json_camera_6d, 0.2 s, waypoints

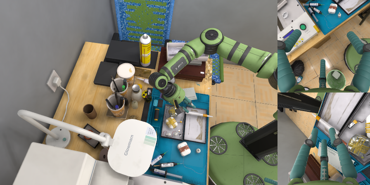R 239 68 930, 70 51 51, -59 81 -1, 30. L 390 336 633, -63 -7 77, 44 -85 29, 102. Camera 949, -3 -47 -88
{"right": {"position": [0.239, 0.068, 0.930], "rotation": [0.415, 0.293, -0.862, -0.586, 0.810, -0.007], "gripper": 0.030}, "left": {"position": [0.390, 0.336, 0.633], "rotation": [-0.637, -0.523, -0.566, 0.442, -0.850, 0.288], "gripper": 0.102}}

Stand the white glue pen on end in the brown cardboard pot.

{"right": {"position": [0.246, 0.080, 0.948], "rotation": [0.415, 0.293, -0.861, -0.586, 0.810, -0.007], "gripper": 0.030}, "left": {"position": [0.390, 0.336, 0.633], "rotation": [-0.637, -0.523, -0.566, 0.442, -0.850, 0.288], "gripper": 0.102}}
